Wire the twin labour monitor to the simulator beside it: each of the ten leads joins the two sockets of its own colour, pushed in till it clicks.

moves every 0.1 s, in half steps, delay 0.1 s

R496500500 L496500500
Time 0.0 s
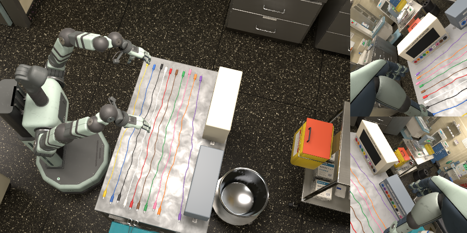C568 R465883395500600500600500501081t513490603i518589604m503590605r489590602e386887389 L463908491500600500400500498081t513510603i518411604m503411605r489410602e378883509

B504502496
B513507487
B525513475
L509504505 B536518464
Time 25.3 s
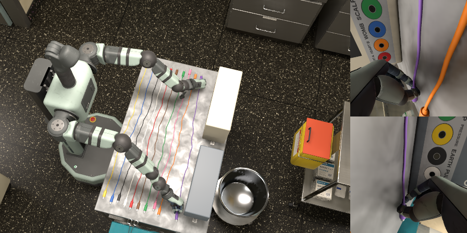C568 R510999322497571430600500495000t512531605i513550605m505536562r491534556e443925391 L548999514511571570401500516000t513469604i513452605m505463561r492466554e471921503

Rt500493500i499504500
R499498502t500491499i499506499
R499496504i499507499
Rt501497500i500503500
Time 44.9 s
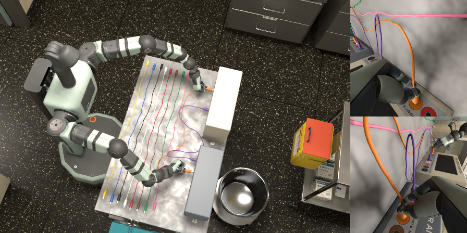C568 R520995376568571482526500597000t512531606i514546606m505537559r491534552e439915381 L553995499575566505526464590000t513469605i513453606m506463559r492465552e470911520

R515498502499510498500
L506498498
R508498500
L504498499
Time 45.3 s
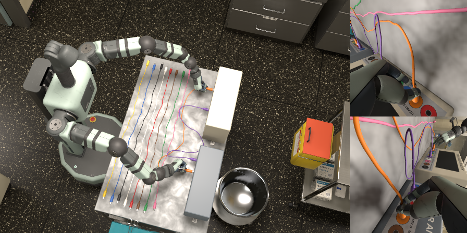C568 R521995376568571479530500595000t513531606i514546606m505537559r491534552e440916382 L554995499575566504527464590000t514469605i513453606m506463559r492465552e470914520

hold
hold
R511498495t500511497i502491497m500500499r500501499 L514496496t499494498m500500499r500500499
R519498493m500500498 L523494494t499493498i501507498m500500498
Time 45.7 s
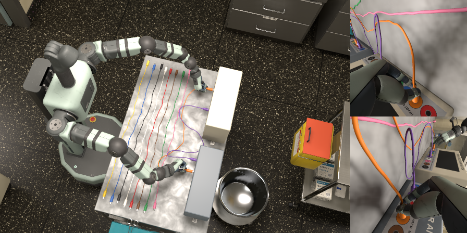C568 R522995376568571479530500595000t513531606i514546606m505537559r491534552e440916382 L554995499575566504527464590000t514469605i513453606m506463559r492465552e470915520

R521500492i502490497r500501498 L525492491r500500498
R521502492i501490497m500500498 L527490491m500500498
R522500490 L527494493i501509497
R526500489497502497500t498512496r500500499 L527492493
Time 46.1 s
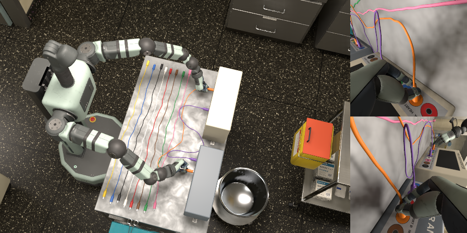C568 R523995376567571480529499596000t515530606i515545606m505537557r491535550e440919381 L556995498575566504527464589000t515469605i514453606m506463557r492465550e470919520

R530500488 L529492492
R531498485 L529494492
hold
R523502486
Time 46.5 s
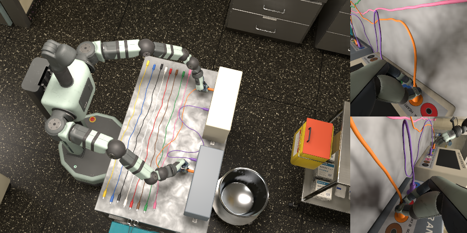C568 R524995376567571479530500596000t516529606i515544606m505537556r491535550e439921380 L556995498574567504528464589000t516469605i514452606m506463556r492465550e470922520

hold
hold
R514504490 L517496493
R506504492t498510498i500493498 L508498498t498495499i501507498r500500499
R501504496t499503499i500498499 L502498499t499498499i500502499r500500499
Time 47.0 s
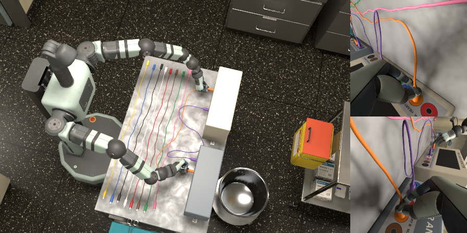C568 R524995376568570479530500595000t515530606i515545606m505537556r491535550e440920381 L556995498575566504527464589000t516469605i514453606m506463556r492465550e470921520

R497500495t501500500i501500500 L498496501t501500500i500499500r500500501
R485486498500502500500t501499500i501501500 L486482504499498496500t501501500i500498500r500500501
R471470499500506500500t501499500 L472468505497492497500
R456460499500518500500t500499500i499501500 L463462508495478497500t500501500i500499500
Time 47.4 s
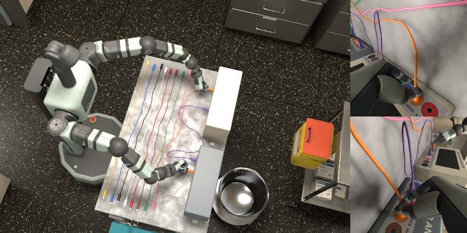C568 R523994376567571478531500595000t516528606i515545606m505537556r491535550e440915382 L555993499576565504525465590000t516470605i514451607m506463556r492465550e470914520

R446458498500530500500t500497499i499505500 L457464509493466496500t499503500i499497500m500500501e483424498
R440462493500542500500t498496499i498509500m500500503r500499503 L457468511490456494500t498507499i499494499m500500503r500501503e481432499
R438470483500550500500t498495499i498512500m500500504r500499504 L459474515490450494500t497506500i499495499m500500505r500501504e481440497
R441480472500552500500t498497499i499509499m500500505r500499504 L461482517490448494500t497503500m500500502
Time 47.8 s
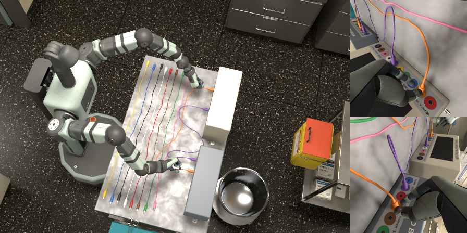C568 R512985374560570462553500585004t515526605i514547606m505536558r491534551e439898391 L547986502575563520499470595006t515474605i513448606m506463558r492466552e466897520

R442486462500552500500t498499499i499505499m500500502r500500503 L463484518488448495500m500500502r500500502
R445492455500550500500m500500502r500500502 L464488520488448495500m500500502r500500501
R447496450501552502500t499501500 L463490524488448495500r500500501
R453502446501552502500 L466496528488448495500
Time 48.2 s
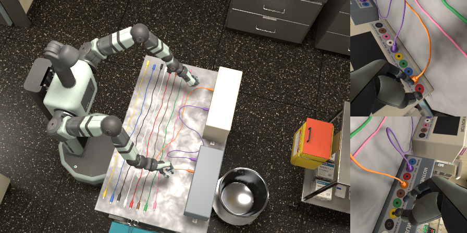C568 R500983366543570443580500559009t513524604i513554605m506536561r491534555e435887398 L539983507565563542462479590009t513476605i513445605m506463561r492466555e462887519

R458506445500552500500 L471500532490448492500i500501500
R462514442500552500500 L476508533490446492500e505510495
R467518438500552500500 L480514534488446495500
R469522436500554500500 L485522537488446495500
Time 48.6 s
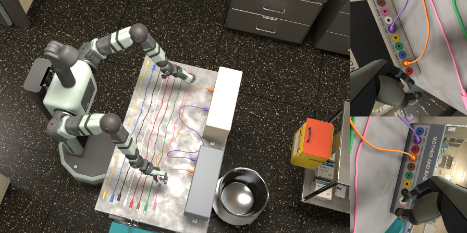C568 R491985353518571432597500526008t513524605i513554605m506536562r491534555e435885400 L533984515549565559430489570008t513476605i513446605m506463562r492466555e461885518

R473524439500552500500 L488524534488448495500
R478530442500550500500 L492528531488448495500
R482532449498544501500 L497528528490452494500
R487530460498532501500 L500530523493460496500
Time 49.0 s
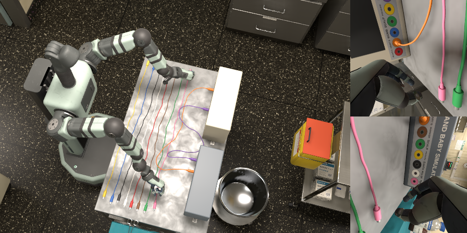C568 R485991341493571430599500490008t513524605i513554605m506536562r491534555e438892398 L531990522527569567409497540008t513476605i513446605m506463562r492466555e465892516

R490524472500522500500 L501526518495472497500
R493512483 L499514511497484497500
hold
hold
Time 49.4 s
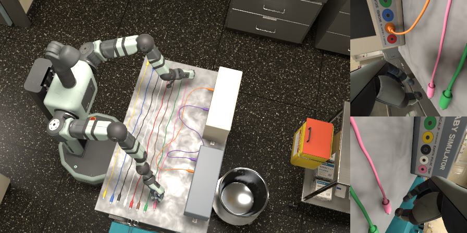C568 R484995336483571432597500476008t513524605i513554605m506536562r491534555e440899395 L531995525517571569403500523008t513476605i513446605m506463562r492466555e467900514

hold
R495514503500496500500 L498514501
R493528504500490500500 L499528502
R493536504500488500500 L499536504
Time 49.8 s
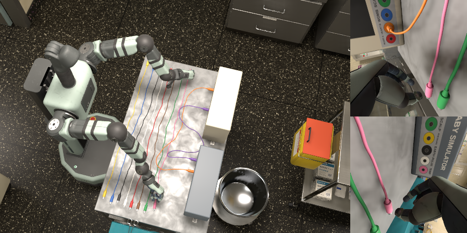C568 R483997336485571431598500478008t513524605i513554605m506536562r491534555e440900395 L531997525517571569403500524008t513476605i513446605m506463562r492466555e468901513

R494532502500492500500 L499534502
R496526501499496498500 L496528501
R496518501 L496518501
R498508501 L498508501
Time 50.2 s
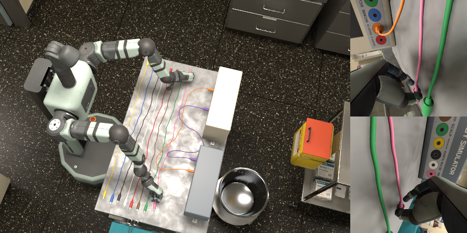C568 R483999336488571430599500483008t513524605i513554605m506536562r491534555e441905394 L531999525517571569403500524008t513476605i513446605m506463562r492466555e469906512

hold
hold
Rt500503500 Lt500497500i500502500
Rt500506500i500497501 Lt500494500i500505500
hold
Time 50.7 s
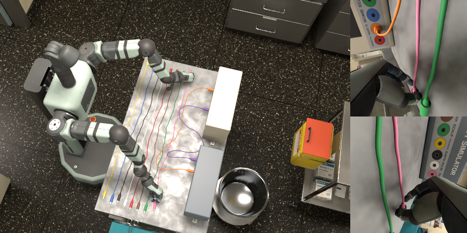C568 R483999336489571430599499484008t512525605i513554605m506536562r491534555e442906394 L531999525517571569403501524008t512475605i513447605m506463562r492466555e470908512

Rt500506500i500495500 Lt500494500i500506500
Rt501506500i501493500 L496500501t500494500i501507500
Rt500506500i501493500 Lt500494500i501507500
Rt500506500i501493500 Lt500498499
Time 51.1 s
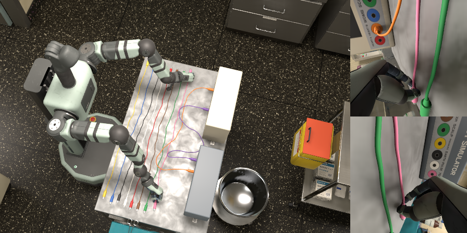C568 R483999336489571430599499484000t512531605i513550606m506536562r491534555e442906394 L531999525517571569403501524000t512469605i513450606m506463562r492466555e470907512

Rt501505498i501494498 Lt501496498i501507497m500500499r500500499
Rm500500498r500500498 Lt501495498i501505498m500500498r500500498
Li501504498m500500497
Rm500500497r500500498 Lr500500498
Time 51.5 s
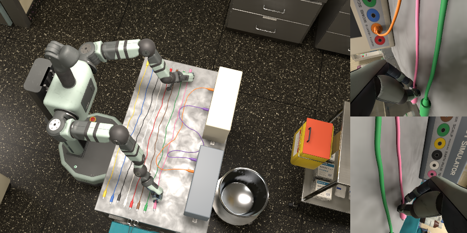C568 R483999336489571430599499484000t512532605i513548606m506536562r491534555e442906394 L531999525517571569403501524000t512470605i514454606m506463561r492466554e470908512

hold
hold
R498486501499494502500 L497482495500504500500e498488507
R498472501498486507500 L494464487500512500500e493468512
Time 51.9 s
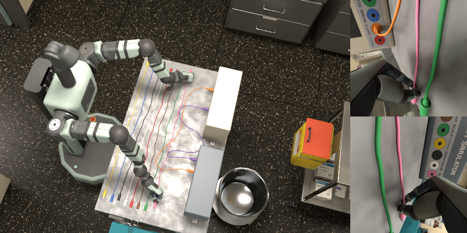C568 R483999336489571430599499484000t513532605i513548606m506537559r491534553e442906394 L531999525517571569403501524000t512470605i514454606m506463559r492466553e470907512

R498462501494474510500 L494448469500526500500e487448514
R498462499491464513500t500504499m500500499r500500499 L489446451500540500500
R499462498490456515500 L489450435500548500500
R503464497490454517500 L488456424500552500500
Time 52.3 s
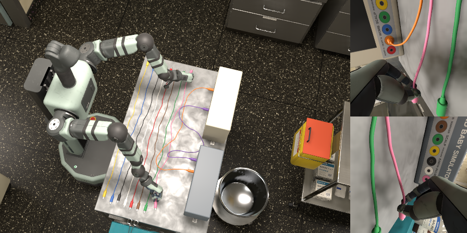C568 R483998336496567426600506501000t513532605i513548606m506537559r491534553e440899395 L530996519529571565409500540000t512470605i514455606m506463559r492466553e467897515

R507464496490454517500 L489464418500554500500
R509466496488454518500 L488472416500554500500
R513468494488454516500 L490478416500552500500
R517472493490452517500 L491482413498554501500
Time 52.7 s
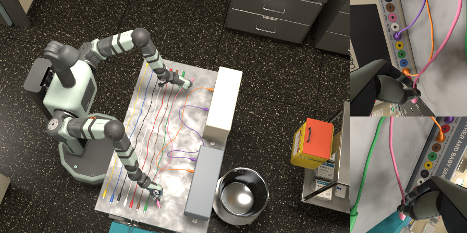C568 R485990336514562422593520532000t512532605i513548606m506537558r491534552e438893395 L529988502551570550430500571000t512470605i514455606m506463559r492466553e463888514

R523478492490452517500 L491488413498554501500t502493498i500502499m500500499r500499499
R527488491490454517500 L494490415500552500500
R528500490490454517500 L496496414500554500500
R528510488490454517500 L498502416498554499500
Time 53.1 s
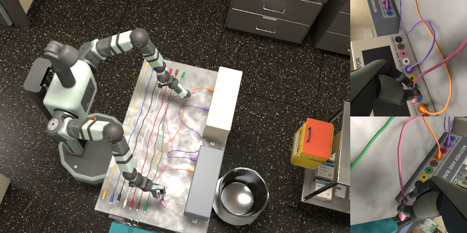C568 R491986334532558425574534558000t512532605i513548606m506537558r491534552e437893391 L528985483565571527462499592000t512470605i514455606m506463558r492466552e462886511

R526516489490452515500 L503510417498554501500
R522520490490454515500 L508514419498552501500
R520522490490458515500 L512522429500548500500
R518522491490460515500 L518528442499544498500
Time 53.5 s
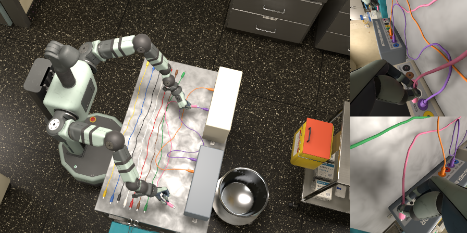C568 R497989332549558435546546576000t512532605i513548606m506537558r491534552e438901384 L530987465571571500500500600000t513470605i514455606m506463558r492465552e465893507

R517520493492468510500 L520528459498532499500
R515518496496478507500 L519526476498520501500
R516510498497490503500 L515516488
R515502500 L513506493
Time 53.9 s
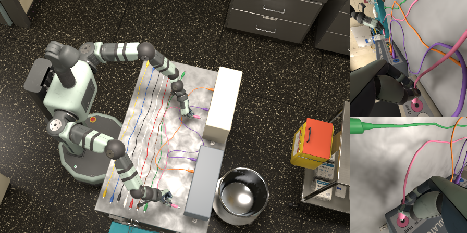C568 R502994330558559444523554581000t512532605i513548606m506537558r491534552e437909377 L534994454569571483525500597000t513470605i514455606m506463558r492465552e469905504

L507498496
R501498502
R498498501500500500500
hold
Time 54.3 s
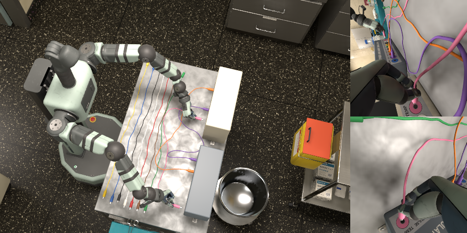C568 R504995330559559444522555581000t512532605i513548606m506537558r491534552e437911377 L536994453568571482526500597000t513470605i514455606m506463558r492465552e470908504

hold
R504496501 L503498503
R511492501 L507498504
R511494501 L510498506
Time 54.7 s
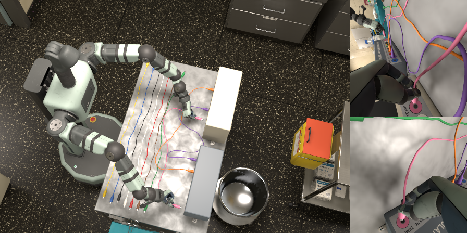C568 R505995330559559445522554581000t512532605i513548606m506537558r491534552e437912376 L536994453568571482525500597000t513470605i514455606m506463558r492465552e470908504

R507500502 L509498504
R507500502 L506500500
R508500500 L506500498
R512498497499496498500 L507500496
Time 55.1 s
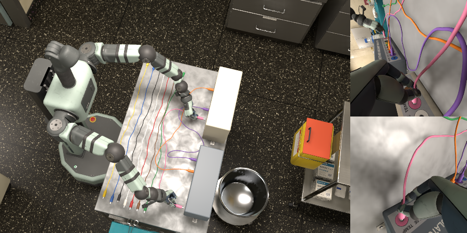C568 R507995330558559445522555581000t512532605i513548606m506537558r491534552e437913375 L539994453568571482525500597000t513470605i514455606m506463558r492465552e470910504

R511498495499494498500 L509500496
R507498496499494498500 L511500493499496498500
R506498498 L512498491499490496500
L513496493
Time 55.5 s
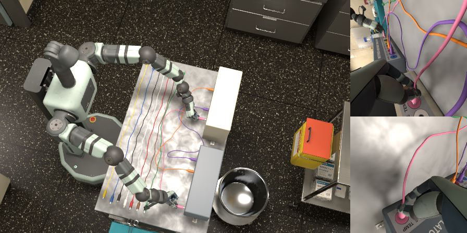C568 R509995329560559446519554582000t513532605i513548606m506537558r491534552e436916372 L540995452569571482525500597000t514470605i514455606m506463558r492465552e470912503

hold
hold
hold
R511498501t499506498 L519498501t497492498i500503498
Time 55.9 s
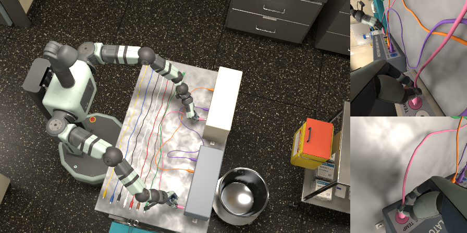C568 R509995329561559447519554582000t513532605i514548606m506537558r491534552e435917372 L540995451569570484522500598000t516470605i514454606m506463558r492465552e470912502

R518498499i501494498m500500499r500501499 L527498499t497492497i501504498m500500499r500500499
R522500498t499507498r500501498 L531496500t496492497i501505498
R524500498m500500498 L535496501t497493498i501506497m500500498r500500498
R527498499 L538498504i500507497
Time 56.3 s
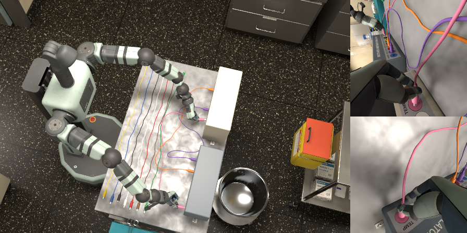C568 R510995328561559447519554582000t514532605i514548606m506537557r491535551e435920370 L541995450569571484523500597000t517468605i514453606m506463557r492465551e470915502

R531496500t498506498r500500499 L541496506i500507497
R533494499t498507498 L544496509i500508497
R535494499 L548496510
R535494499
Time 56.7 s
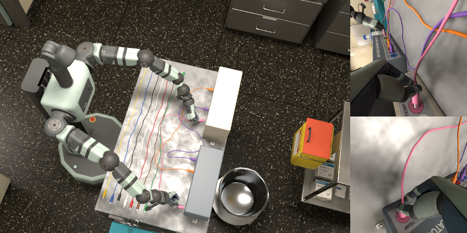C568 R511995328560560447518554582000t516532605i515548606m506537556r491535550e433924367 L541995448568571483524501597000t520466604i514451607m506463556r492465550e470918501

hold
R533496499
hold
hold
